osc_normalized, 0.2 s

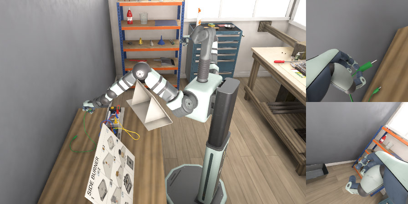R 491 -623 1180, 33 25 -91, 90 -37 22, 11, tips 15 23 91, 15 56 92, 5 37 62, -9 33 55. L 629 412 1024, 33 16 -93, -91 -20 -36, 0, tips 14 -30 90, 16 -45 91, 5 -37 54, -9 -36 47. Base. Camera -336 1129 1839, 46 -70 -55, -84 -54 -1

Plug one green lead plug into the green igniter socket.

[0.000, 0.000, 0.000, 0.000, 0.000, 0.000, 0.74, 0.000, 0.000, 0.000, 0.000, 0.000, 0.000, 0.000, 0.000, 0.000, 0.000, 0.000, 0.000, -0.141, -0.119, 0.063, 0.250, -0.036, -0.221, 1.00, 0.000, 0.000, 0.000, 0.000, 0.000, 0.000, 0.000, 0.000, 0.000, 0.000, 0.000, 0.000, 0.000, 0.000, 0.000]
